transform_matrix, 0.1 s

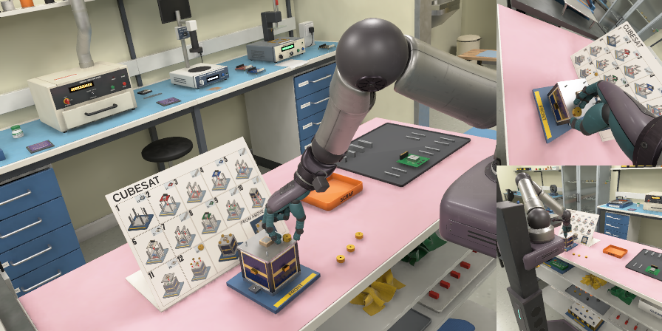R 465 238 988, -1 0 -100, 71 71 0, 27, tips 15 26 125, 24 68 125, 6 68 125, -10 40 66, -21 39 59. Base. Camera -223 833 1585, 73 -55 -41, -64 -75 -14
matrix: -0.708 0.706 -0.006 0.465 0.706 0.708 0.002 0.238 0.006 -0.003 -1.000 0.988; gripper: 0.027; thumb: 0.015 0.026 0.125; index: 0.024 0.068 0.125; middle: 0.006 0.068 0.125; ring: -0.010 0.040 0.066; little: -0.021 0.039 0.059
base: 0.000 0.000 0.000

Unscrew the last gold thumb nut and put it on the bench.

matrix: -0.166 0.986 0.000 0.466 0.986 0.166 -0.001 0.238 -0.001 -0.001 -1.000 0.987; index: 0.024 0.069 0.125; middle: 0.006 0.069 0.126
